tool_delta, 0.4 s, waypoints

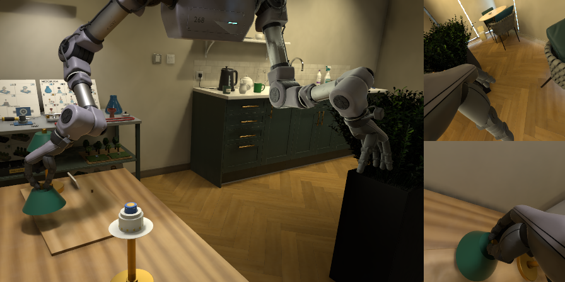R -476 408 881, 1 100 0, -99 1 -10, 7, tips 15 37 123, 21 58 125, 5 60 125, -12 43 55, -28 40 51. L 463 287 843, 5 98 -18, -86 -5 -51, 96, tips 15 12 123, 26 -105 124, 5 -106 125, -16 -106 122, -40 -102 103. Base. Camera 1303, 1 27 96, 100 -5 0

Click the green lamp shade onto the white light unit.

R566431429500501445493t502516494i499493497m500490496r500500500l500500500 L500500500 B500500500
